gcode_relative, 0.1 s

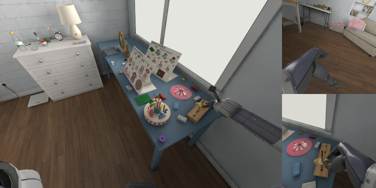R 572 -381 929, 42 27 -87, 54 -84 0, 2, tips 15 32 124, 16 54 126, 6 44 65, -10 40 58, -21 41 52. L 45 438 629, 37 67 -64, 87 -49 0, 96, tips 15 12 123, 21 -106 124, 4 -106 125, -13 -107 122, -28 -104 102. Base. Head 3 45. Camera 113 4 1471, 71 4 -71, 5 -100 0

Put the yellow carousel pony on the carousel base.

T1 G91 G1 X-1.1 Y0.8 Z22.4 A0.0 B0.3 C2.5 S0.0
T1 M100 (middle) 0.0 0.6 -1.6
